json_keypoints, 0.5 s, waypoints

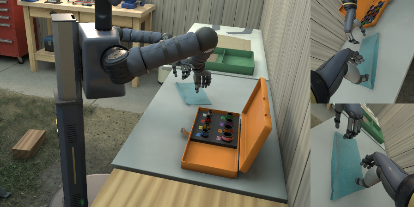R 555 49 69, 11 4 -99, 66 74 10, 45, tips 15 17 124, 21 77 125, 4 77 125, -13 78 121, -27 79 110. L 519 225 71, 10 -8 -99, -38 92 -12, 45, tips 15 -17 124, 21 -77 125, 4 -77 126, -12 -77 122, -28 -79 109. Base. Camera -197 -1342 726, 31 84 -44, 95 -32 5
{"right": {"points": [542.1, 44.2, 188.1, 533.5, 24.4, 65.7, 576.9, 72.7, 72.2], "thumb": [15.2, 16.6, 124.2], "index": [21.0, 76.7, 125.3], "middle": [3.9, 77.0, 125.4], "ring": [-12.7, 77.5, 121.5], "little": [-27.4, 78.9, 109.6]}, "left": {"points": [507.7, 234.7, 190.0, 506.9, 254.3, 67.3, 531.7, 194.8, 74.8], "thumb": [15.0, -16.7, 124.3], "index": [21.0, -76.7, 125.1], "middle": [4.3, -76.6, 125.5], "ring": [-12.4, -77.0, 121.8], "little": [-27.9, -78.8, 109.2]}, "base": [0.0, 0.0, 0.000]}

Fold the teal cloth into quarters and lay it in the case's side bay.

{"right": {"points": [577.9, 60.1, 190.3, 566.0, 33.1, 69.5, 596.6, 90.6, 71.2], "thumb": [15.2, 16.6, 124.3], "index": [21.0, 76.5, 125.3], "middle": [3.9, 76.7, 125.3], "ring": [-12.7, 77.7, 121.5], "little": [-27.3, 79.1, 109.5]}, "left": {"points": [522.8, 212.8, 190.3, 519.9, 242.0, 69.5, 529.1, 177.8, 71.2], "thumb": [15.1, -16.7, 124.4], "middle": [4.4, -76.4, 125.5], "ring": [-12.4, -76.5, 121.8], "little": [-27.8, -78.2, 109.1]}, "base": [0.1, 0.0, 0.000]}
